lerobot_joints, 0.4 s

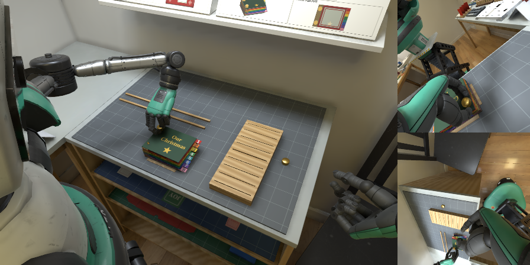R joints 60 66 -52 105 -68 67 -52, 500 -153 237, 18 97 -13, 1 -13 -99, 6, tips 15 32 124, 15 63 126, 7 44 74, -10 40 66, -21 39 60. L joints 59 64 -62 86 101 -111 -133, 380 362 71, -1 0 -100, 92 40 -1, 25, tips 16 -27 124, 24 -67 125, 7 -67 125, -10 -39 61, -21 -39 55. Torso joints 283. Base. Camera 142 -237 667, 38 59 -71, 81 -59 -6
{"right_j1.pos": 60.4, "right_j2.pos": 66.1, "right_j3.pos": -51.8, "right_j4.pos": 104.7, "right_j5.pos": -68.5, "right_j6.pos": 66.8, "right_j7.pos": -51.6, "right_grip.pos": 6, "right_thumb_x.pos": 15.0, "right_thumb_y.pos": 32.0, "right_thumb_z.pos": 123.9, "right_index_x.pos": 15.2, "right_index_y.pos": 62.6, "right_index_z.pos": 125.6, "right_middle_x.pos": 6.6, "right_middle_y.pos": 43.8, "right_middle_z.pos": 74.1, "right_ring_x.pos": -9.7, "right_ring_y.pos": 40.2, "right_ring_z.pos": 65.8, "right_little_x.pos": -21.1, "right_little_y.pos": 38.8, "right_little_z.pos": 59.9, "left_j1.pos": 59.1, "left_j2.pos": 63.8, "left_j3.pos": -62.1, "left_j4.pos": 86.2, "left_j5.pos": 101.5, "left_j6.pos": -111.4, "left_j7.pos": -133.4, "left_grip.pos": 26, "left_thumb_x.pos": 15.6, "left_thumb_y.pos": -26.8, "left_thumb_z.pos": 123.9, "left_index_x.pos": 23.9, "left_index_y.pos": -67.1, "left_index_z.pos": 125.2, "left_middle_x.pos": 6.5, "left_middle_y.pos": -67.0, "left_middle_z.pos": 124.9, "left_ring_x.pos": -9.7, "left_ring_y.pos": -39.4, "left_ring_z.pos": 61.2, "left_little_x.pos": -21.4, "left_little_y.pos": -39.1, "left_little_z.pos": 55.2, "t1.pos": 283.2, "forward.pos": 0.0, "left.pos": 0.0, "turn_left.pos": 0.0}

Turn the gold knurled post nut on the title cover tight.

{"right_j1.pos": 60.4, "right_j2.pos": 66.1, "right_j3.pos": -51.8, "right_j4.pos": 104.7, "right_j5.pos": -68.4, "right_j6.pos": 66.8, "right_j7.pos": -51.6, "right_grip.pos": 7, "right_thumb_x.pos": 15.1, "right_thumb_y.pos": 32.4, "right_thumb_z.pos": 124.0, "right_index_x.pos": 15.2, "right_index_y.pos": 62.1, "right_index_z.pos": 125.4, "right_middle_x.pos": 6.6, "right_middle_y.pos": 43.9, "right_middle_z.pos": 74.2, "right_ring_x.pos": -9.7, "right_ring_y.pos": 40.2, "right_ring_z.pos": 65.4, "right_little_x.pos": -20.8, "right_little_y.pos": 38.7, "right_little_z.pos": 59.9, "left_j1.pos": 48.4, "left_j2.pos": 77.3, "left_j3.pos": -55.5, "left_j4.pos": 92.2, "left_j5.pos": 117.2, "left_j6.pos": -84.7, "left_j7.pos": -100.6, "left_grip.pos": 28, "left_thumb_x.pos": 14.6, "left_thumb_y.pos": -25.8, "left_thumb_z.pos": 123.9, "left_index_x.pos": 23.8, "left_index_y.pos": -67.4, "left_index_z.pos": 125.2, "left_middle_x.pos": 6.5, "left_middle_y.pos": -67.6, "left_middle_z.pos": 124.9, "left_ring_x.pos": -9.7, "left_ring_y.pos": -39.7, "left_ring_z.pos": 64.6, "left_little_x.pos": -21.2, "left_little_y.pos": -38.6, "left_little_z.pos": 58.3, "t1.pos": 283.2, "forward.pos": 0.0, "left.pos": 0.0, "turn_left.pos": 0.0}
